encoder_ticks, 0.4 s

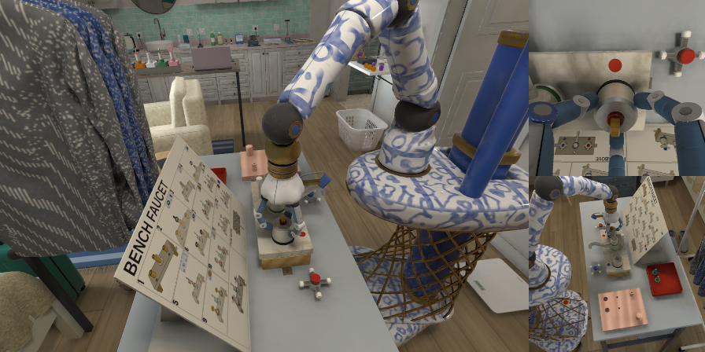R joints -33 31 5 99 -4 51 -28, 440 283 100, 0 0 -100, 38 93 0, 46, tips 0 -32 146, 26 15 146, -27 15 146. Torso joints 518. Base. Camera 446 729 536, 6 -83 -56, -100 -4 -4
1677,2398,2109,3175,2006,2623,1726,46,0,-32,146,26,15,146,-27,15,146,518,0,0,2048

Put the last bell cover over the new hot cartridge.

1677,2394,2110,3172,2007,2629,1726,55,0,-36,146,31,17,146,-31,18,146,518,0,0,2048
